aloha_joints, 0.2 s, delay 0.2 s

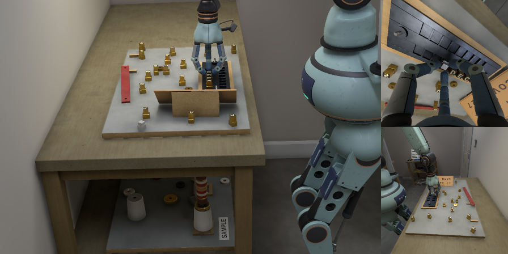R joints 5 26 125 9 24 -104, 393 -17 56, 1 6 -100, -1 100 6, 21, tips 0 -18 146, 16 9 147, -17 9 147. Torso joints 316. Base. Camera 390 1538 722, 4 -87 -49, -100 -2 -4
[0.080, 0.458, 2.182, 0.158, 0.421, -1.809, 0.15, 0.000, -0.018, 0.146, 0.016, 0.009, 0.147, -0.017, 0.009, 0.147, 0.316, 0.000, 0.000, 0.000]

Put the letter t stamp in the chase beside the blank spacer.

[0.085, 0.416, 2.176, 0.144, 0.469, -1.803, 0.15, 0.000, -0.018, 0.146, 0.016, 0.010, 0.147, -0.016, 0.009, 0.147, 0.316, 0.000, 0.000, 0.000]
